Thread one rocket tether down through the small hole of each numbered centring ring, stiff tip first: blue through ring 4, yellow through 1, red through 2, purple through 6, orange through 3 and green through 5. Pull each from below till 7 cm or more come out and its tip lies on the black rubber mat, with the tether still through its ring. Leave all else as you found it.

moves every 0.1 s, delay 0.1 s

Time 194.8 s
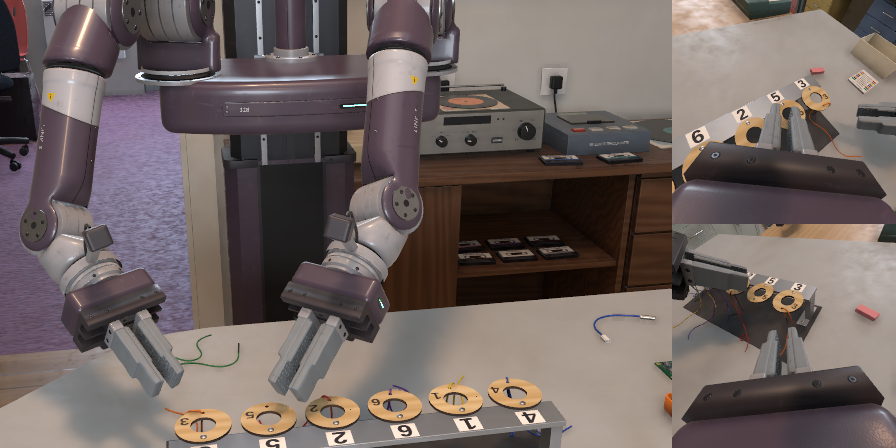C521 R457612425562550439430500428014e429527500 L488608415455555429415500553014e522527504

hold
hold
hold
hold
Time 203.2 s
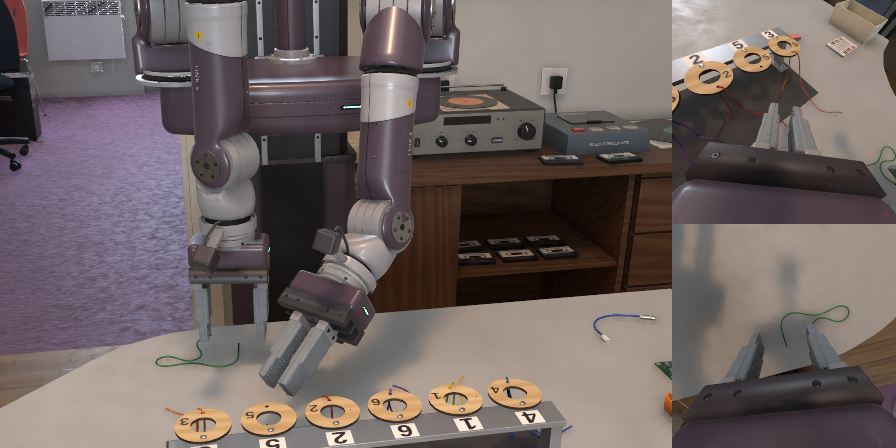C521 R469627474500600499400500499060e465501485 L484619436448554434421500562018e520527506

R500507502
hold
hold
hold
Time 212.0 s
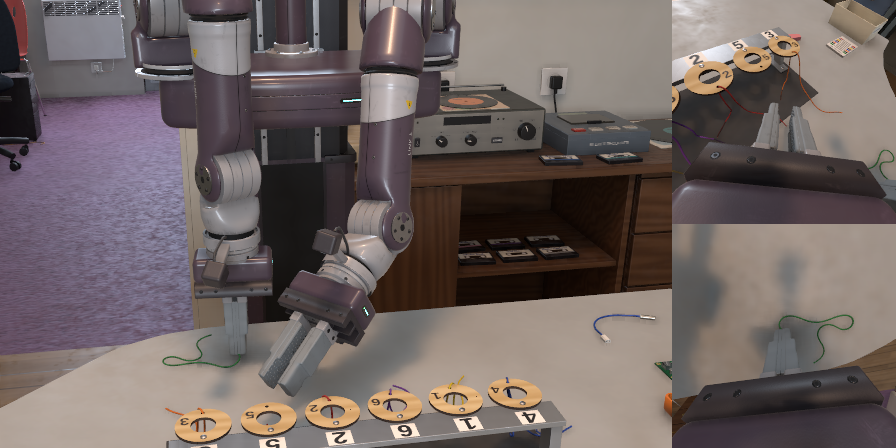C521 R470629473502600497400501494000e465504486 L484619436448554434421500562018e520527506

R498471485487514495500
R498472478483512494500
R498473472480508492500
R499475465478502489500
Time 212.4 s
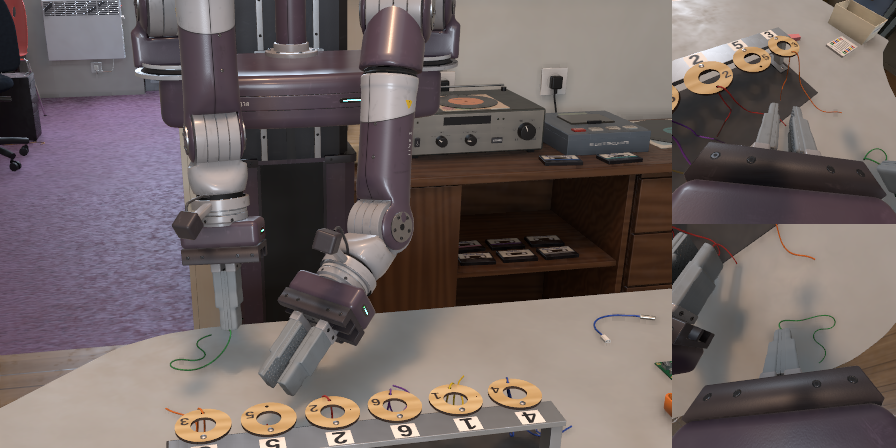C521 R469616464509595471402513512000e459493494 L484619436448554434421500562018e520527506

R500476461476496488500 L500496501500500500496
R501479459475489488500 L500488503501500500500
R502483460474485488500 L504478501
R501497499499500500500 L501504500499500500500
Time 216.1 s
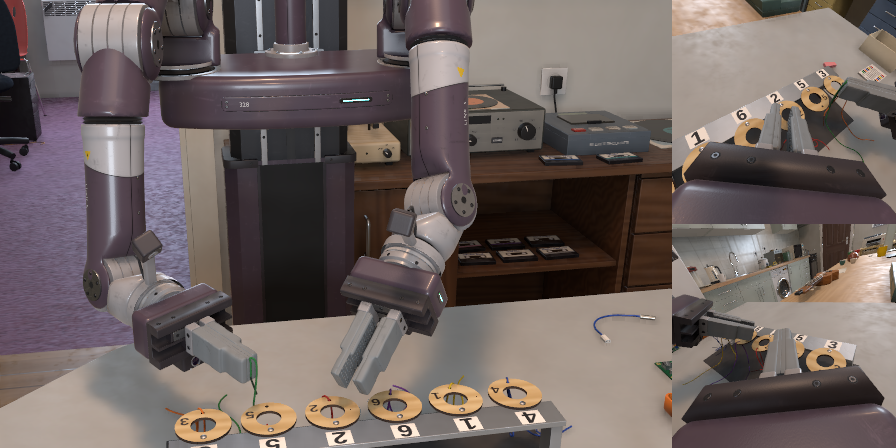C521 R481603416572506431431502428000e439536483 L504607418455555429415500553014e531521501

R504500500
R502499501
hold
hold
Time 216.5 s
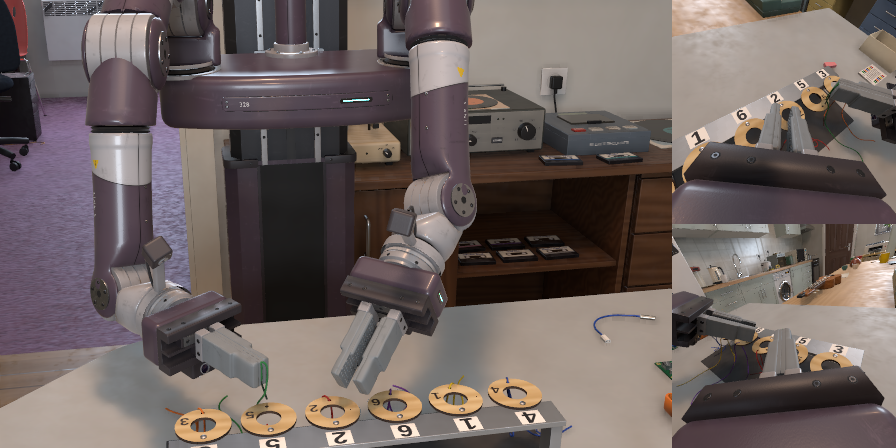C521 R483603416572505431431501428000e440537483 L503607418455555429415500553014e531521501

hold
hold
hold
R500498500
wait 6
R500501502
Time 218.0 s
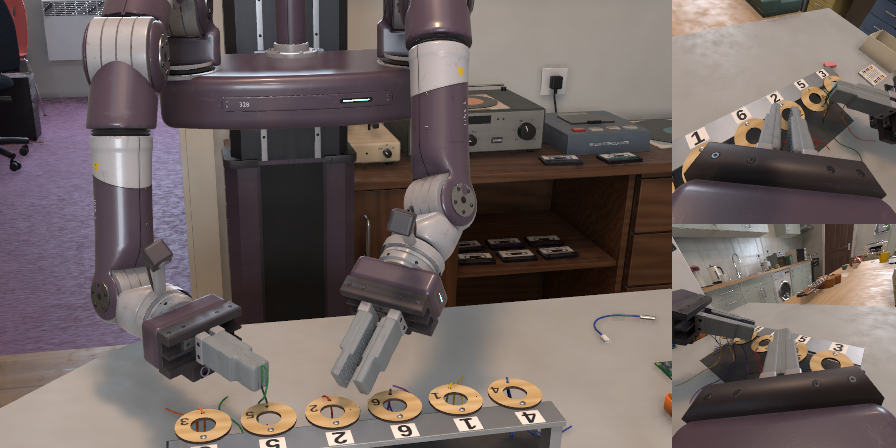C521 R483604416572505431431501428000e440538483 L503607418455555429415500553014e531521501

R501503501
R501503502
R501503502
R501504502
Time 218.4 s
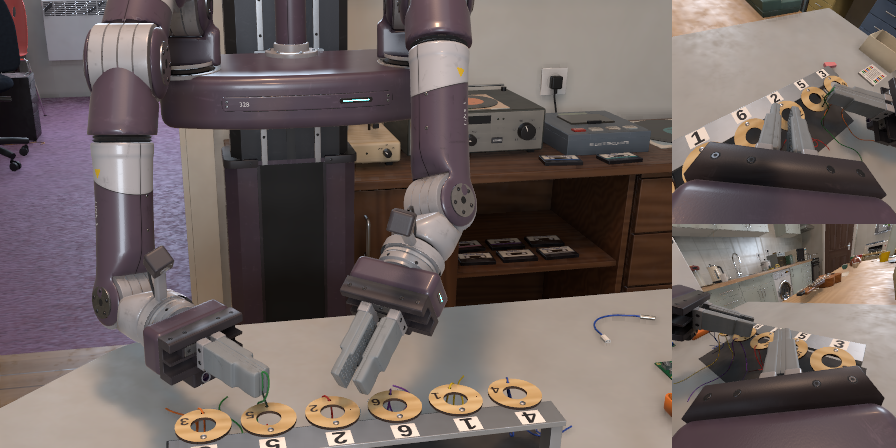C521 R483606416572505431431501428000e440540484 L503607418455555429415500553014e531521501

R501504502
R501504503
R501504503
R501504502
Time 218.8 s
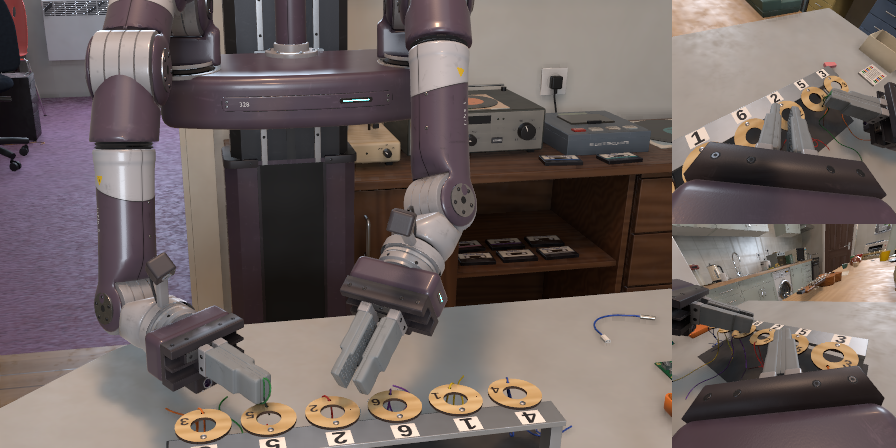C521 R483609417572505431431501428000e440542484 L503607418455555429415500553014e531521501

R501502502
hold
hold
hold
R500499501500499500514
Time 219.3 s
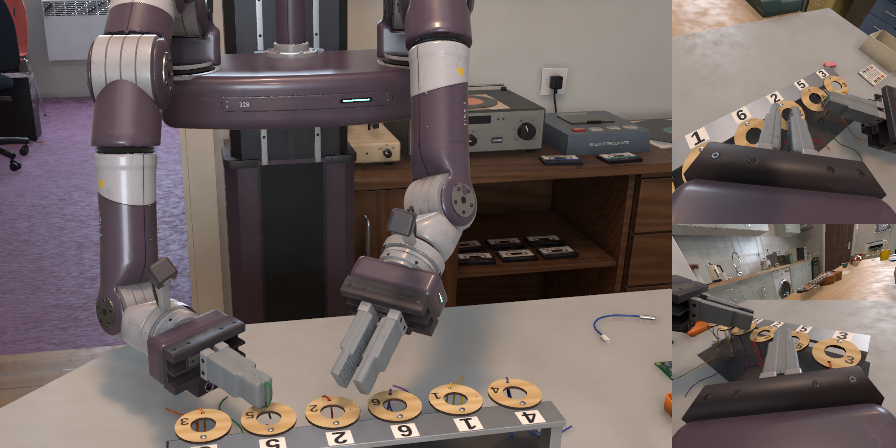C521 R483609417572505431431501428000e440543484 L503607418455555429415500553014e531521501

hold
hold
hold
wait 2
R500499502502500503500
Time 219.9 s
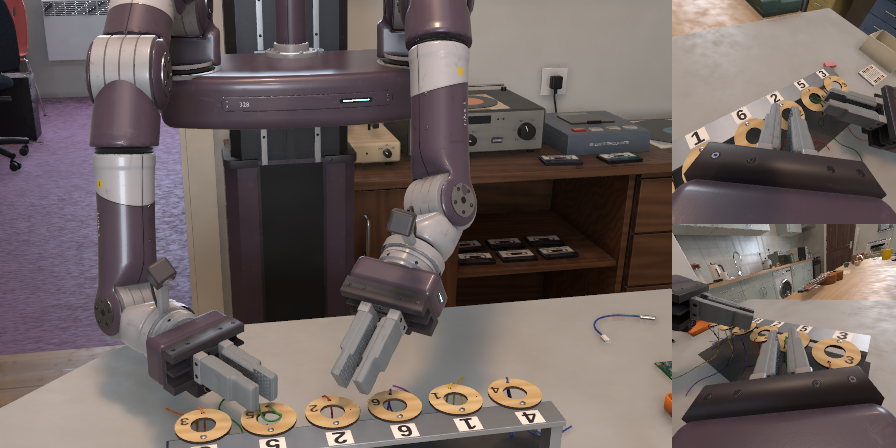C521 R483610417573505432432501427014e440543484 L503607418455555429415500553014e531521501

R498499503507500508500
R496499505512500514500
R496500506515500517500
R495502507516499518500
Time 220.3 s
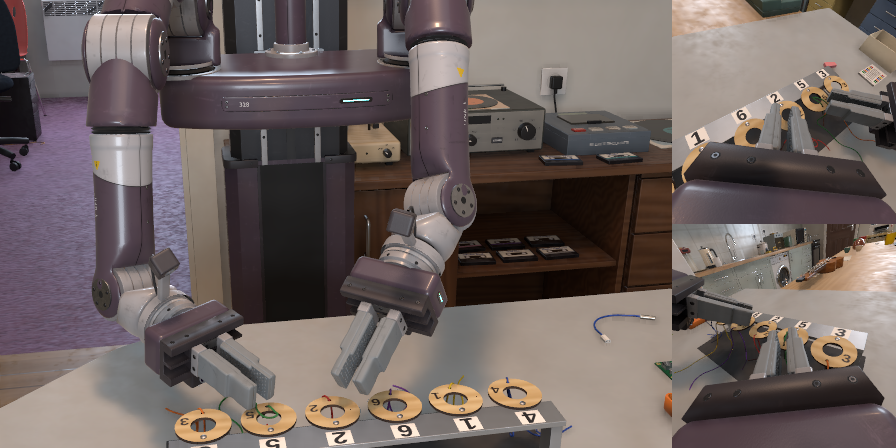C521 R482610418571523433431500427014e440530483 L503607418455555429415500553014e531521501

R493503509516499517500
R489505513512500513500
R484507518
R483505519502499502500
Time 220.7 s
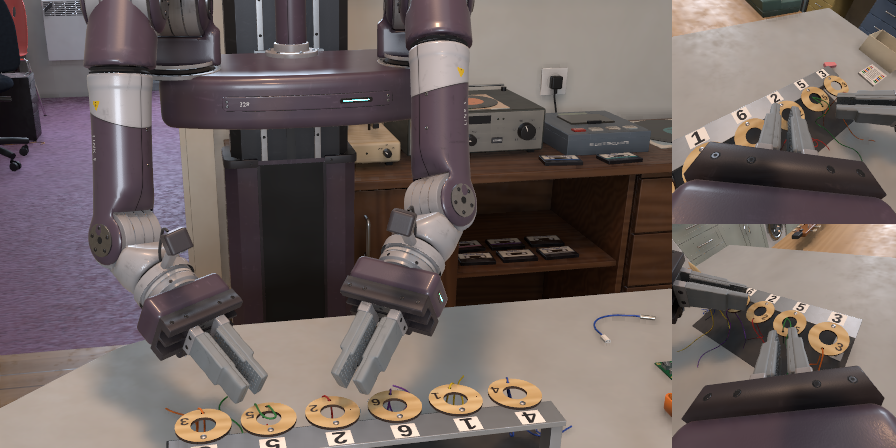C521 R478612422563549440431500427014e440520484 L504607418455555429415500553014e531521501

R486499515
R491496510
hold
R500499503
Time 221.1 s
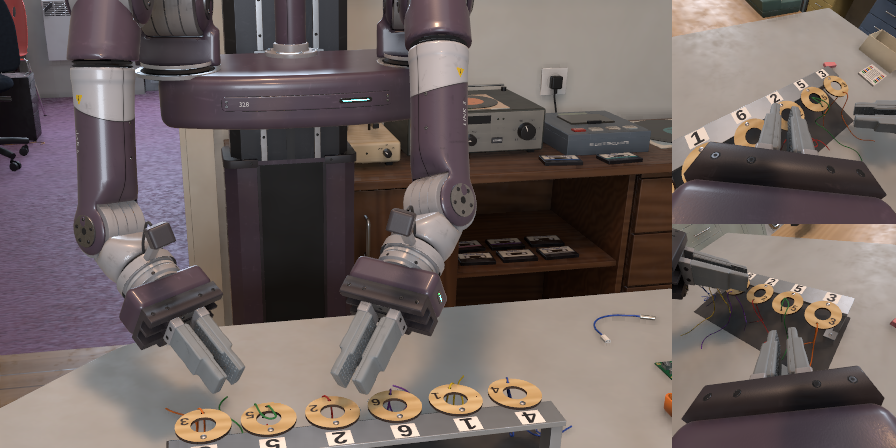C521 R473612427563550441432500427014e436518485 L503607418455555429415500553014e531521501

hold
R501499501
hold
hold
hold
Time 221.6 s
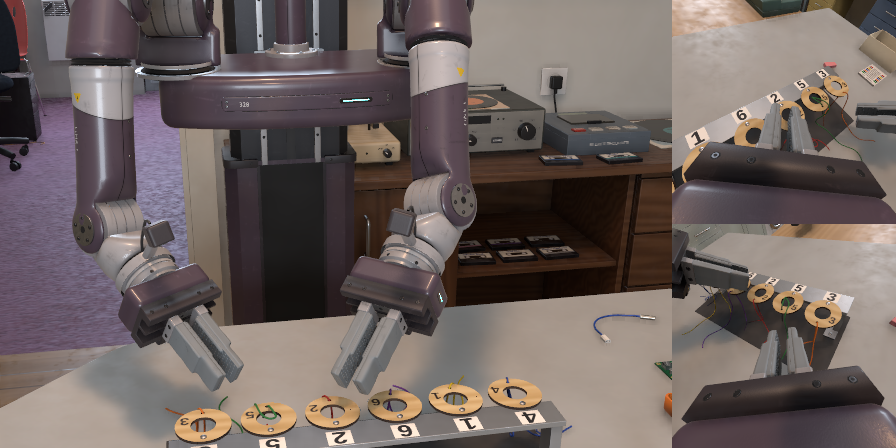C521 R473612427563550441432500427014e436518485 L503607418455555429415500553014e531521501

L499499507499500501503
L498500514497500502500
L495501521495501503500
L492503525492501505500
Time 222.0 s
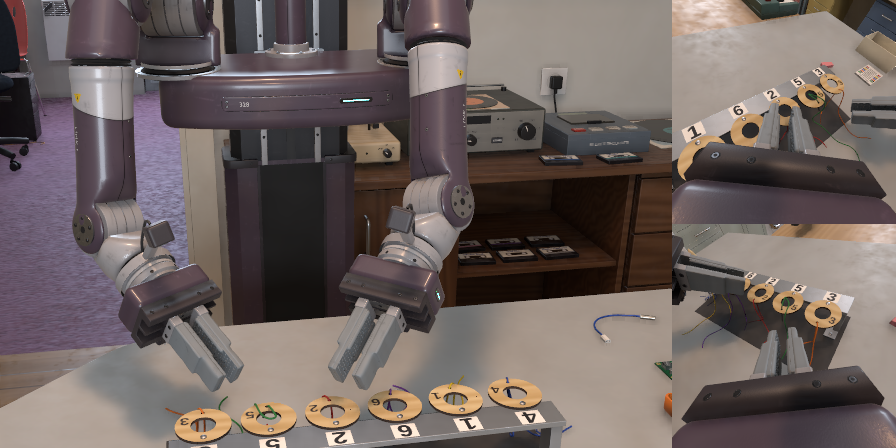C521 R473612427563550441432500427014e436518485 L503608421454552428415500553017e531521502

L490506524489501507500
L488509520487501508500
L486512514485501509500
L485513507484501510500
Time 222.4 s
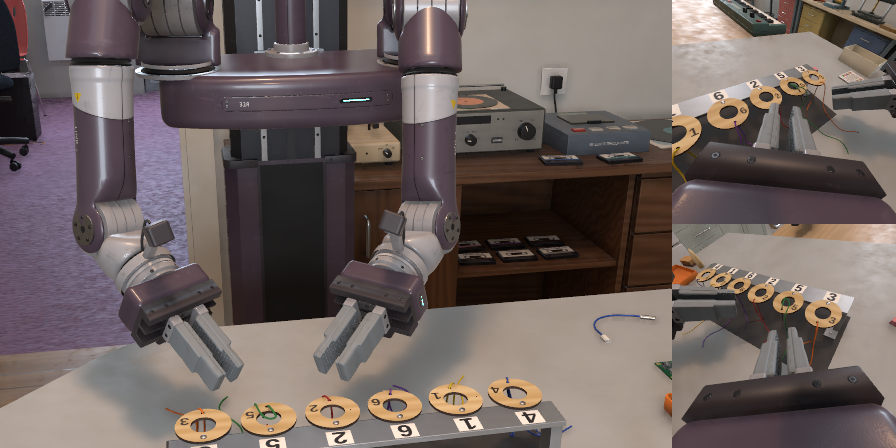C521 R473612427563550441432500427014e436518485 L497611431448532421416500555017e529531506

L483514500484501511500
L482514495485501510500
L483512491489501507500
L484509487493500504500
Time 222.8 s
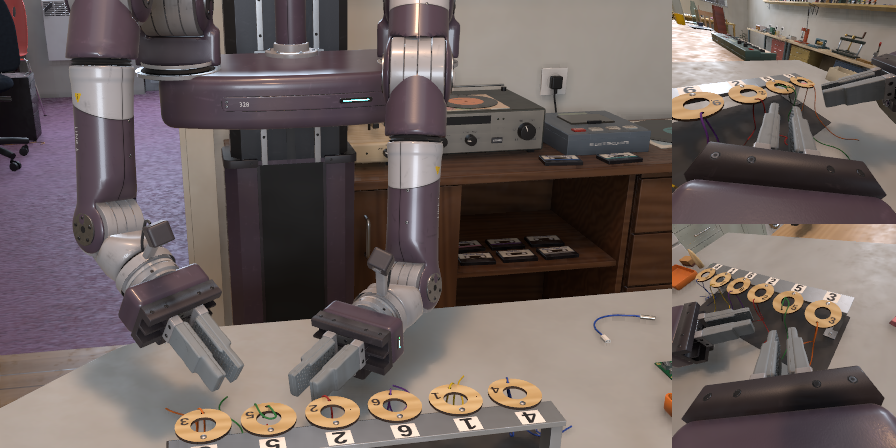C521 R473612427563550441432500427014e436518485 L490617428444509418417500556017e526552508

L486505486
L489503488499500501500
L492501491
L496499495
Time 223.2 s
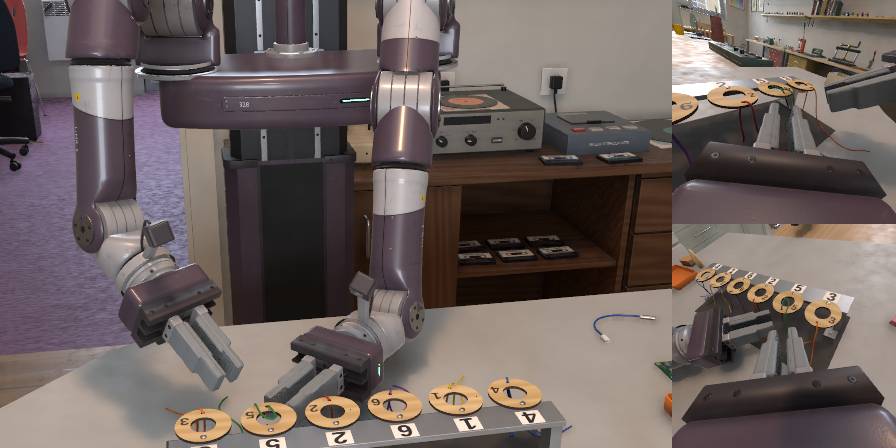C521 R473612427563550441432500427014e436518485 L485620422444505417417500556017e523559508

L498498498
L500499500
hold
hold
hold
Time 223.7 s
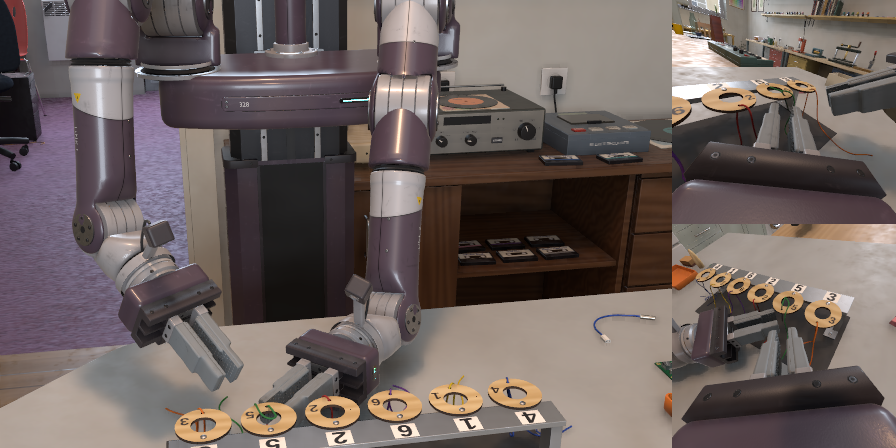C521 R473612427563550441432500427014e436518485 L484619422444505417417500556017e523560508

L499499499
L497499497
L496499495
L497499495
L498499496
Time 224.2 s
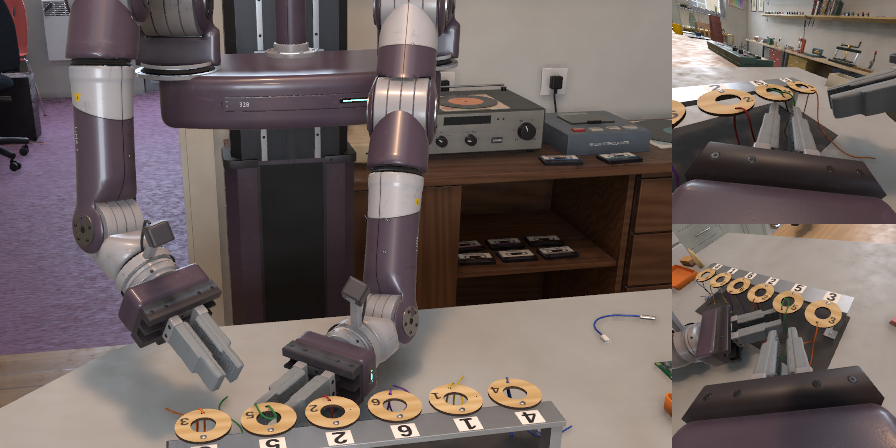C521 R473612427563550441432500427014e436518485 L483620420444505417417500556017e522561508

L499499496500500500496
L499499496
L500499496500500500495
L500499498
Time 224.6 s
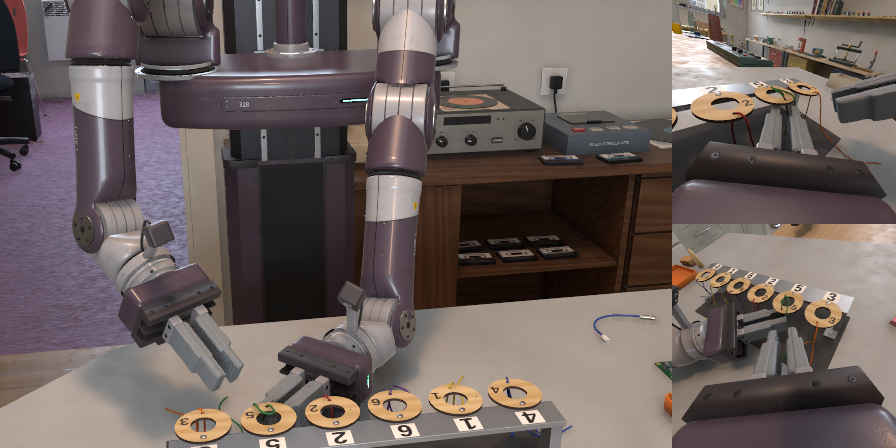C521 R473612427563550441432500427014e436518485 L482620418444505418417500556013e522562507

L500499499
hold
hold
L501498501500500500494
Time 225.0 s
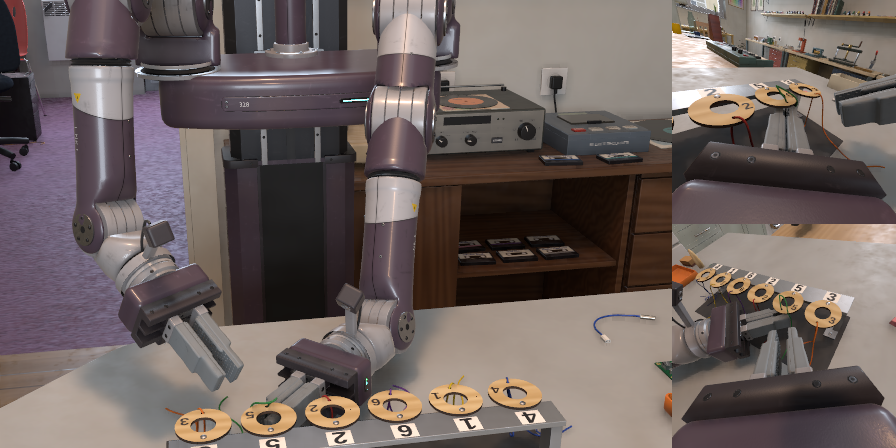C521 R473612427563550441432500427014e436518485 L482620417444506418417500556006e522563507

hold
hold
hold
hold
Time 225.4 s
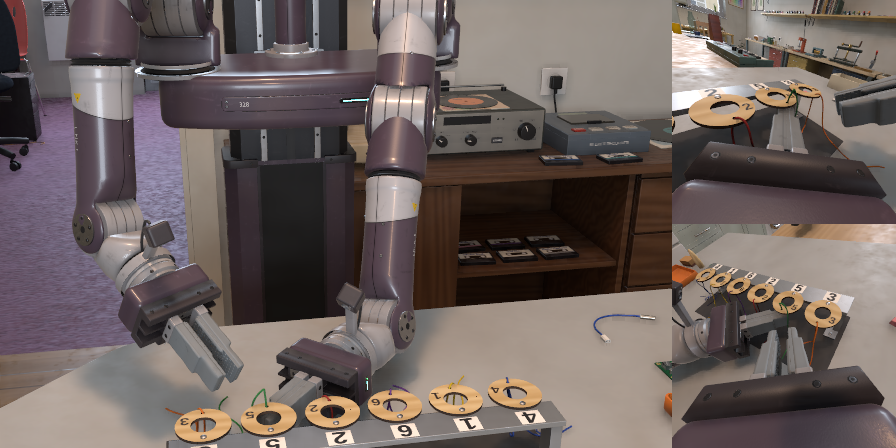C521 R473612427563550441432500427014e436518485 L482620416444506418417500556000e522563507

hold
hold
hold
hold
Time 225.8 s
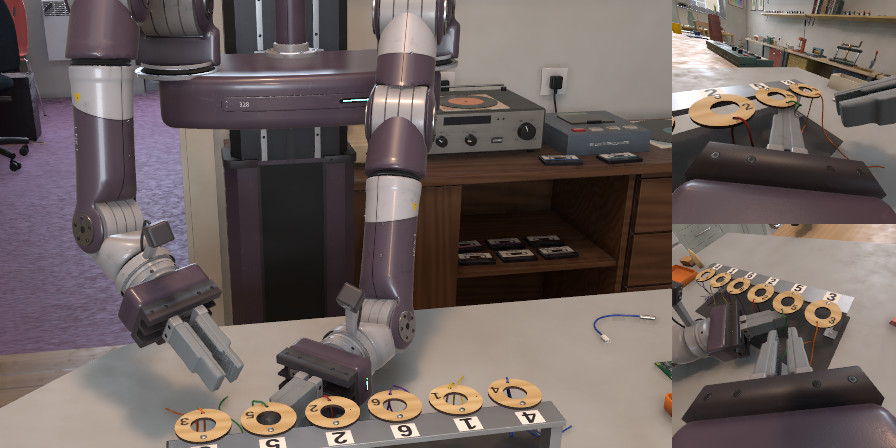C521 R473612427563550441432500427014e436518485 L482620416444506418417500556000e522563507

hold
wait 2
L500503503504499497500
L500507505510498494500
L498510507517496490500
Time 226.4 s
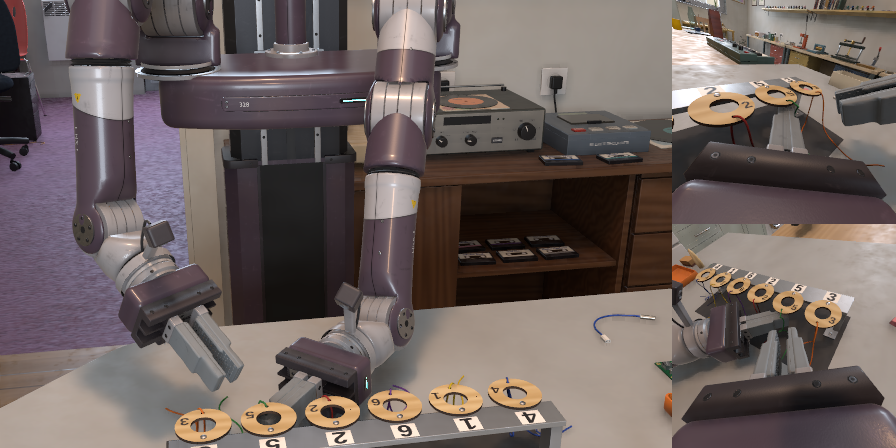C521 R473612427563550441432500427014e436518485 L482621417445513417417500555000e521559506

L497511511522496487500
L496510516524496485500
L497508519522496486500
L496507522515497491500
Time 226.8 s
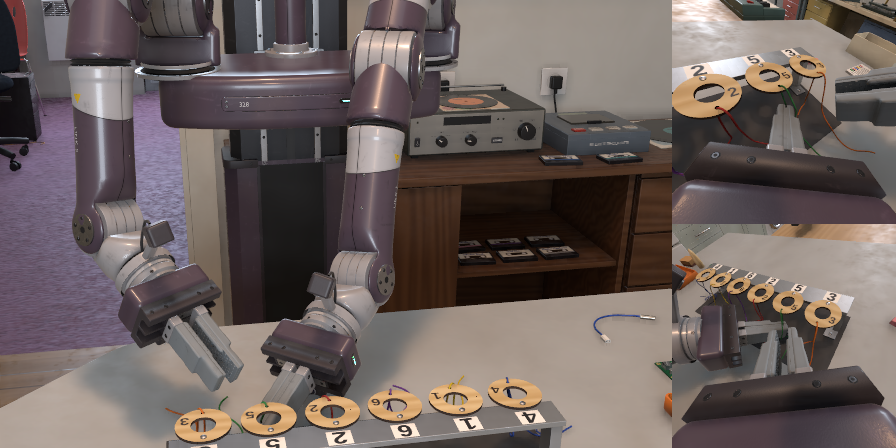C521 R473612427563550441432500427014e436518485 L480625422455544422414500550000e517545505

L495506524507499496500
Re500501501 L495505525e494496511
L494502524
L495500520e500506522
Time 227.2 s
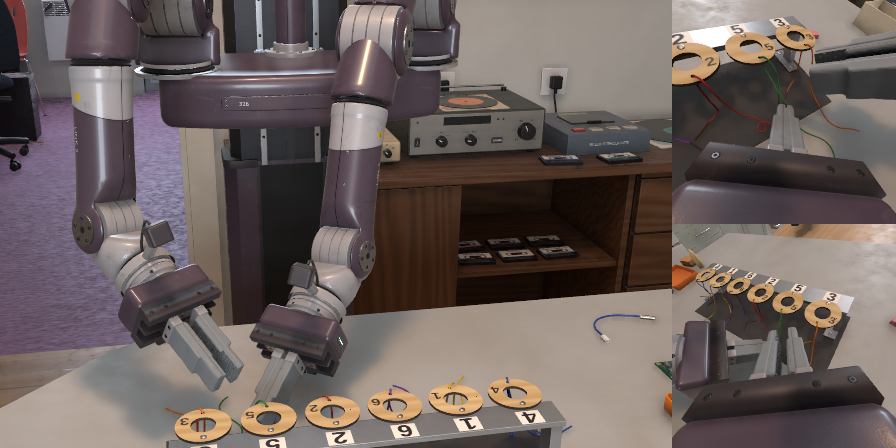C521 R473612427564550441432500427014e436518485 L479628432459554426413500549000e513537507

L497500514e503509522
L501499501e504508510
Re500499497 L504499489
L505500487
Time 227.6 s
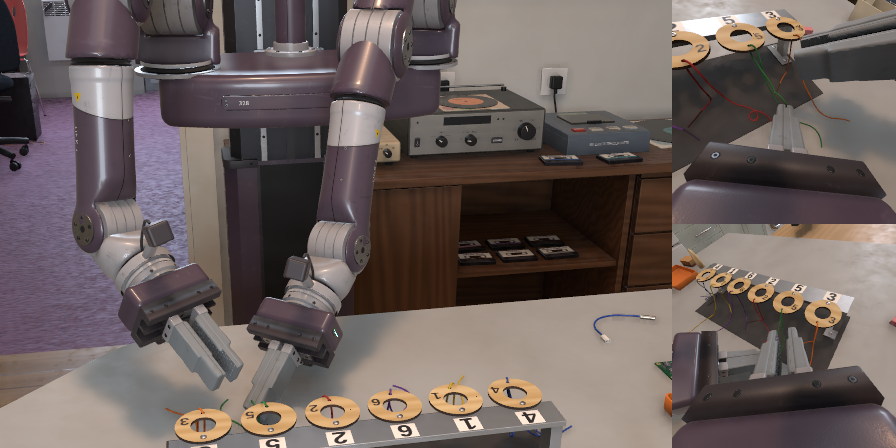C521 R473612427563550441432500427014e436518485 L478628434459554426413500549000e514540514

L503498492500500500518
L502499498
hold
hold
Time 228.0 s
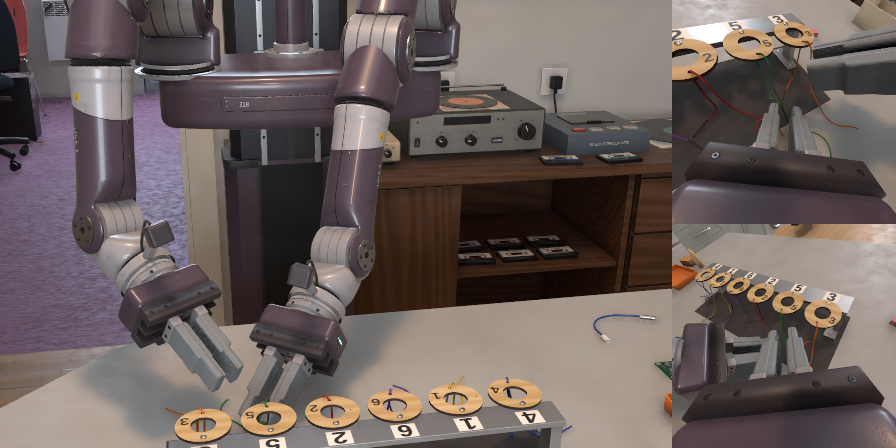C521 R473612427563550441432500427014e436518484 L479628431459554427413500549018e515541513

L501498501
L504494505
L506490511
L510485518
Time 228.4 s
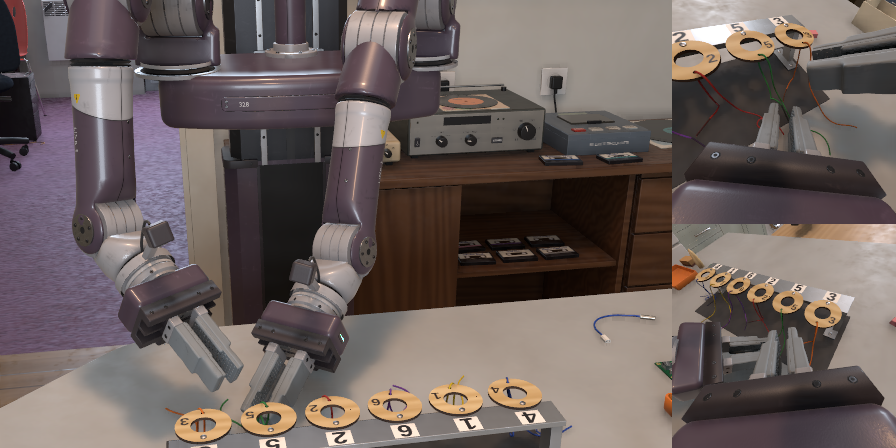C521 R473612427563550441432500427014e436518484 L480626433459554426413500549018e515538513

L512482521
L511483519
L507488514
L504494508
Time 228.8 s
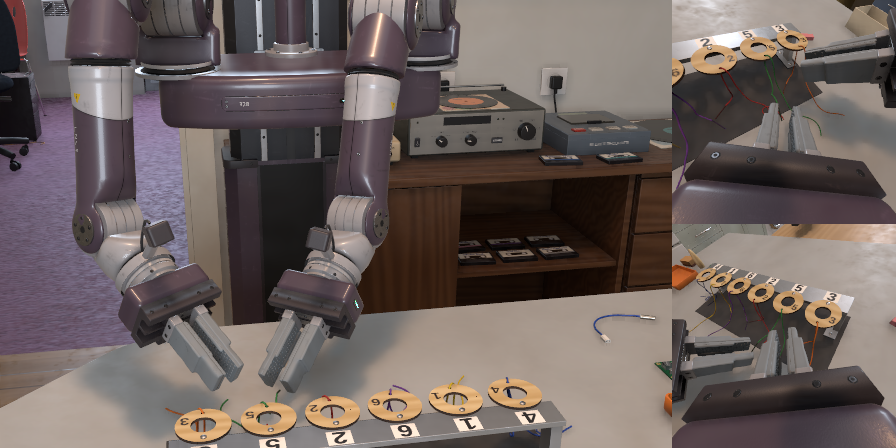C521 R473612427564550441432500427014e436518484 L484620440459554426413500549018e517531516

hold
hold
hold
L500498501
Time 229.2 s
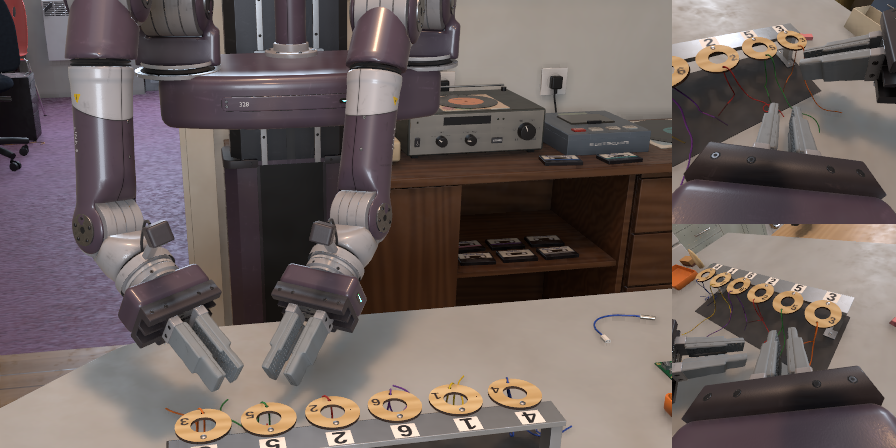C521 R473612427563550441432500427014e436518484 L484620441459554426413500549018e518529517

hold
hold
hold
R497498506500501500500 L502492503500501500500
R492498511501501499500 L505483506500502500500
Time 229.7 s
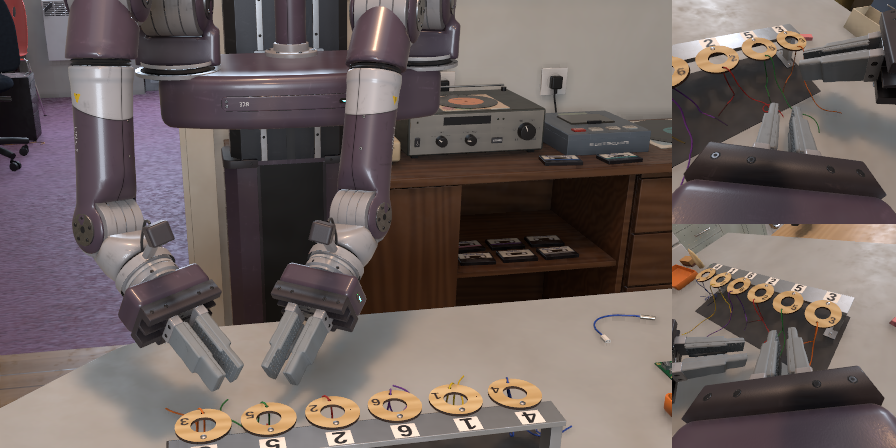C521 R473612428563550441432500427014e436518485 L484619441459554427413500549018e518527517

R483496515502502499500 L516477511499503500500
R476495518502503500540 L529477514499504500540
R472495519501504500540 L538482514499503501540
R472495517500504500540 L542490513499502501540
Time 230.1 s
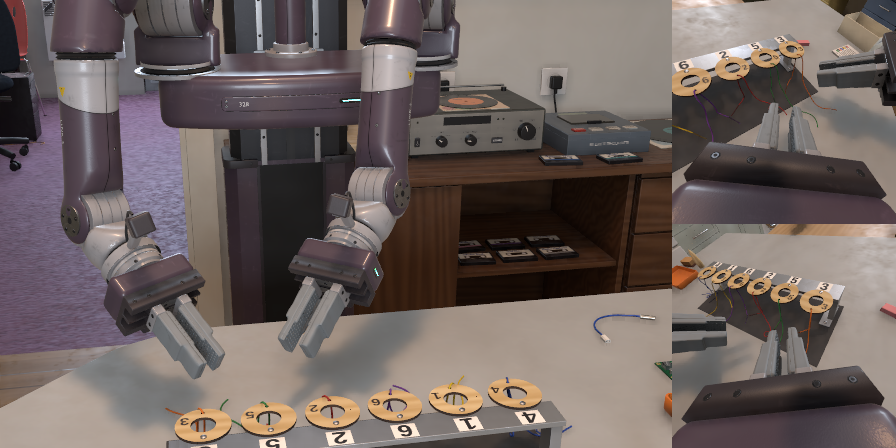C521 R466611433562551440430502429014e431515486 L491611445456554428415501552018e523520519

R474496515500504500526 L541497512499502502522
R477497513499504500500 L536500510
R484498509 L525501508499502502500
R491498505498501501500 L514501505498502501500
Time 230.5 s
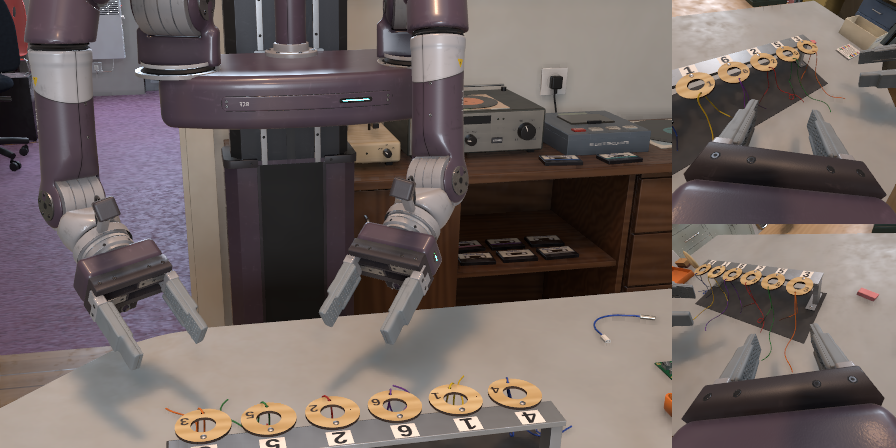C521 R453610440558550436425502434070e423514493 L509609450453552428416500555070e536517520

R496498503 L507500502
hold
R500499501
hold
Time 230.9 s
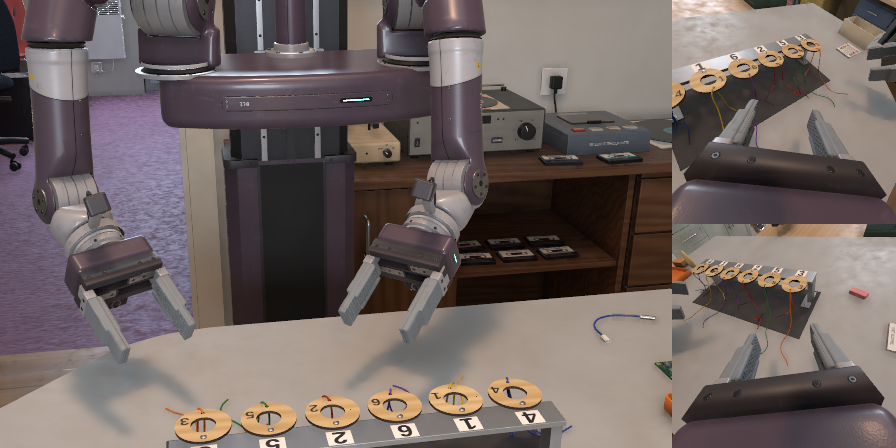C521 R452609441557550435425500434070e422514495 L511609451451550428417500556070e537518520

hold
hold
hold
hold
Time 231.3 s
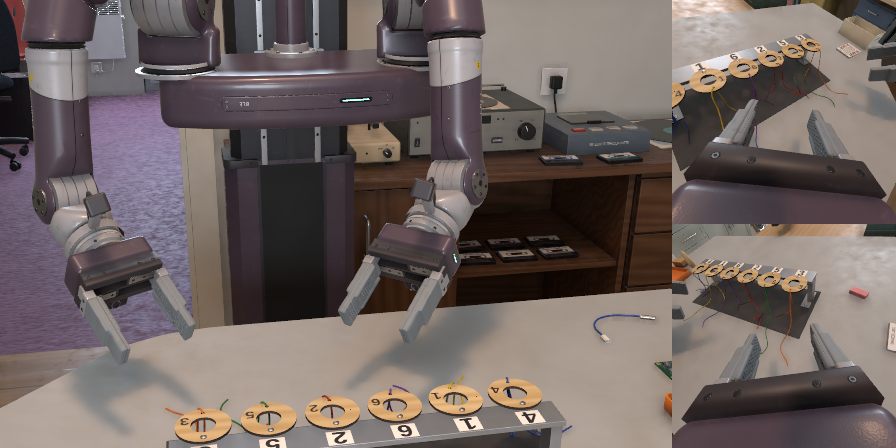C521 R452609440557550435425500434070e423514495 L511609451452550428417500556070e537518520

hold
hold
hold
hold
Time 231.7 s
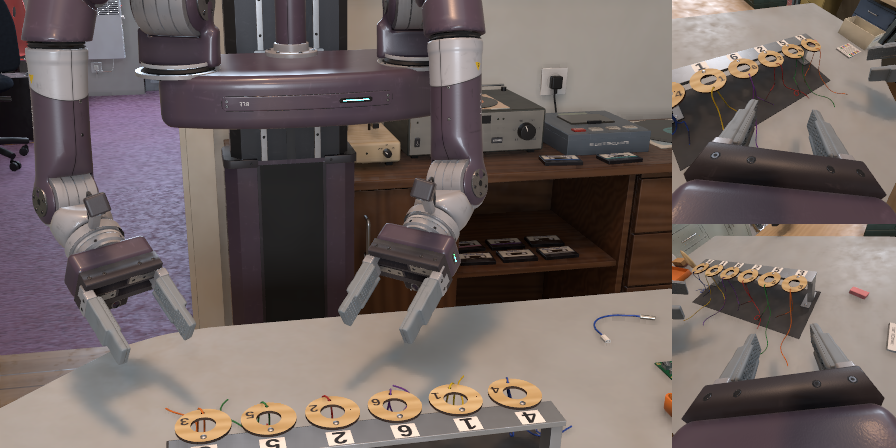C521 R452609440557550435425500434070e423514495 L511609451452550428417500556070e537518520

done
